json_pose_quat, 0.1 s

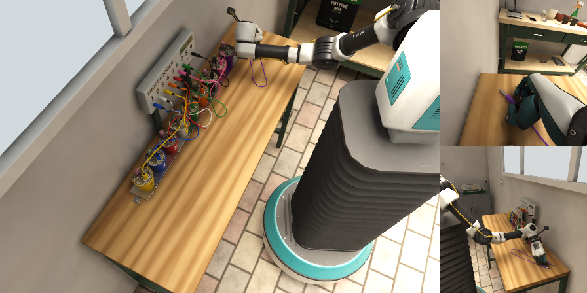R 428 -581 16, 31 -32 -89, -72 -70 0, 11, tips 18 29 106, 17 66 108, 6 43 74, -10 40 66, -21 39 59. Base. Camera 469 579 1064, 3 -51 -86, -100 -5 -1
{"arm": {"position": [0.428, -0.581, 0.016], "rotation": [0.090, 0.896, -0.378, 0.213], "gripper": 0.011, "thumb": [0.018, 0.029, 0.106], "index": [0.017, 0.066, 0.108], "middle": [0.006, 0.043, 0.074], "ring": [-0.010, 0.040, 0.066], "little": [-0.021, 0.039, 0.059]}, "base": [0.000, 0.000, 0.000]}

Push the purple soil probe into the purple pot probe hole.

{"arm": {"position": [0.429, -0.586, 0.002], "rotation": [0.090, 0.895, -0.381, 0.213], "thumb": [0.018, 0.028, 0.106], "index": [0.018, 0.066, 0.107], "little": [-0.021, 0.040, 0.059]}}
